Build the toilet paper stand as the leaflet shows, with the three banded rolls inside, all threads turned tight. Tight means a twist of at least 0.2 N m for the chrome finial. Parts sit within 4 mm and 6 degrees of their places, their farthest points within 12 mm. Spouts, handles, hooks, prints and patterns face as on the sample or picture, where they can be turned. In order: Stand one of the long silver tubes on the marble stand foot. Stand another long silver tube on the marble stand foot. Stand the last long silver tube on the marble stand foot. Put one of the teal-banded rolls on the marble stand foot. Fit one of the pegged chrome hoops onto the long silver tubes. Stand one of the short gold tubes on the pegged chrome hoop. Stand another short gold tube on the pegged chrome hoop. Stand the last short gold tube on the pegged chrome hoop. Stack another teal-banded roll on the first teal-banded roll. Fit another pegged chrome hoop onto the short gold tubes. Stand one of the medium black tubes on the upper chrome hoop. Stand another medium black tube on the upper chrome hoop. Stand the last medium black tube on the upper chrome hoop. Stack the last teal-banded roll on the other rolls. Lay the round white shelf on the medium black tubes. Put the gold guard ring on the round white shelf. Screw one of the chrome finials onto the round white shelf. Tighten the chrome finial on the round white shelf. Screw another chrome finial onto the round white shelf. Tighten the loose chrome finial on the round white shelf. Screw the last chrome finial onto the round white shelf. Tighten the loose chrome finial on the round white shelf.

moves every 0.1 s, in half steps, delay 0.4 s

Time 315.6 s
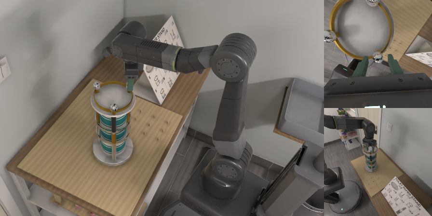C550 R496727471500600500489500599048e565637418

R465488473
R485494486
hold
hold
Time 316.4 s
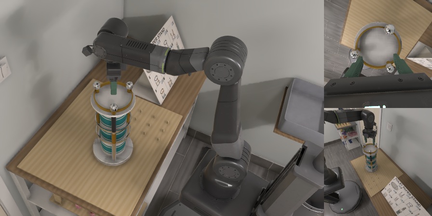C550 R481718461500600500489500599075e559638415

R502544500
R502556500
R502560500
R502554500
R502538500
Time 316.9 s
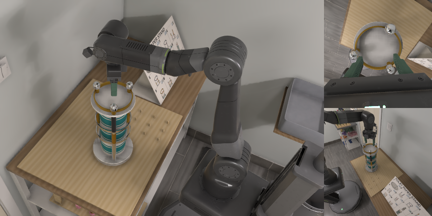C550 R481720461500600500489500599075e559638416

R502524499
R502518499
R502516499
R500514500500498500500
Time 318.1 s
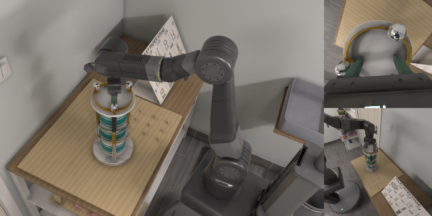C550 R481737461500600500485500599075e553640418

R502438499
R502432499
R502434499
R502450499
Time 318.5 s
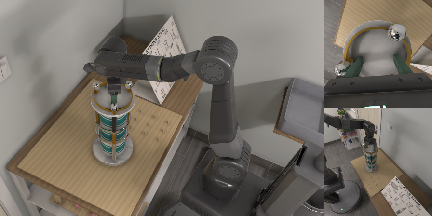C550 R481736461500600500484500599075e554640418

R502466499
R502482500
hold
hold
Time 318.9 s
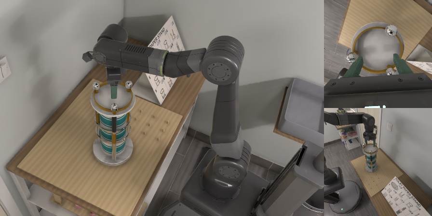C550 R481722461500600500484500599075e558638416

R502500499
R502496499500500500517
R502482499
R509466496500500500535
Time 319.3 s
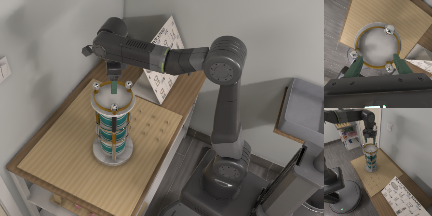C550 R481718461500600500484500599075e559638416

R528452484
R552446471
R573452462
R578466459
R563480468
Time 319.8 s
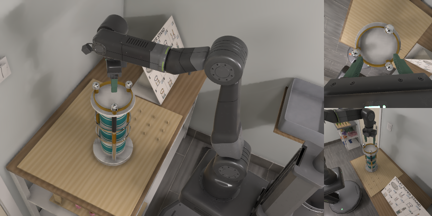C550 R481714461500600500484500599078e560638415

R542488479
R519494490
R505498497
hold
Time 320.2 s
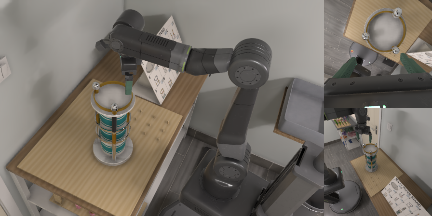C550 R495704454500600500484500599110e576634409

hold
hold
hold
hold
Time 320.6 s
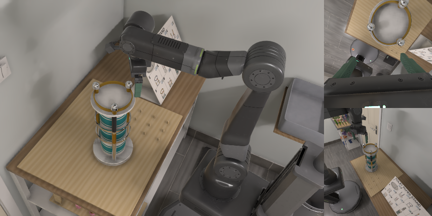C550 R501703451500600500483500599110e582633407

hold
hold
hold
hold
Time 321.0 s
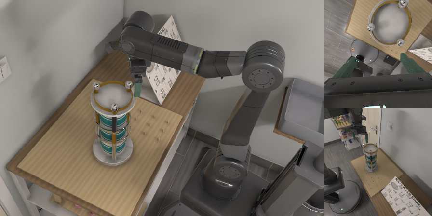C550 R501703451500600500484500599110e581633407

hold
hold
hold
hold
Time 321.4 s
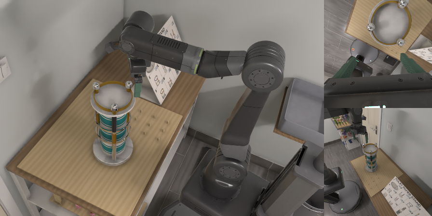C550 R500703451500600500484500599110e581633407

done
